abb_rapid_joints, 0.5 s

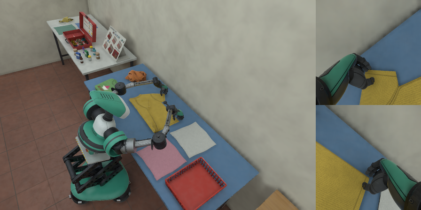R joints 131 36 -100 82 76 -66 49, 730 -148 36, -1 -1 -100, 100 1 -1, 27, tips 15 26 125, 21 68 126, 4 68 125, -12 69 122, -28 71 109. L joints 122 21 -89 45 76 -64 27, 820 179 36, -1 0 -100, -100 -1 1, 26, tips 15 -26 125, 21 -68 125, 4 -68 125, -12 -69 122, -28 -71 109. Torso joints 54. Base. Camera -182 -1004 1395, 44 56 -70, 82 -56 7
T_ROB_R: MoveAbsJ [130.6,36.3,-100.3,81.7,75.6,-65.8,49.3], vmax, fine, tool0;
T_ROB_R: g_MoveTo 26.6;
T_ROB_R: Set_thumb [15.3,26.3,124.5];
T_ROB_R: Set_index [20.8,67.6,125.7];
T_ROB_R: Set_middle [3.8,68.2,125.1];
T_ROB_R: Set_ring [-12.4,68.7,121.8];
T_ROB_R: Set_little [-27.6,70.5,109.4];
T_ROB_L: MoveAbsJ [121.7,21.2,-88.9,45.2,76.2,-64.4,27.2], vmax, fine, tool0;
T_ROB_L: g_MoveTo 26.3;
T_ROB_L: Set_thumb [15.2,-26.3,124.6];
T_ROB_L: Set_index [20.9,-67.5,125.2];
T_ROB_L: Set_middle [4.2,-67.7,125.3];
T_ROB_L: Set_ring [-12.3,-68.6,121.9];
T_ROB_L: Set_little [-27.6,-70.6,108.9];
Set_torso [53.7];
Set_base [0.0,0.0,0.0];

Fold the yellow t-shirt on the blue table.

T_ROB_R: MoveAbsJ [130.0,36.6,-102.1,82.9,74.6,-63.9,51.0], vmax, fine, tool0;
T_ROB_R: g_MoveTo 26.8;
T_ROB_R: Set_thumb [15.4,25.9,124.6];
T_ROB_R: Set_index [20.9,67.5,125.7];
T_ROB_R: Set_middle [3.8,68.4,125.2];
T_ROB_R: Set_ring [-12.5,68.6,121.8];
T_ROB_R: Set_little [-27.5,70.4,109.4];
T_ROB_L: MoveAbsJ [120.2,22.0,-88.9,46.3,75.5,-62.5,27.4], vmax, fine, tool0;
T_ROB_L: g_MoveTo 26.9;
T_ROB_L: Set_thumb [15.4,-26.2,124.7];
T_ROB_L: Set_index [21.5,-67.6,125.2];
T_ROB_L: Set_middle [4.2,-67.5,124.9];
T_ROB_L: Set_ring [-12.3,-68.5,121.9];
T_ROB_L: Set_little [-27.5,-70.4,108.8];
Set_base [0.1,0.0,0.0];
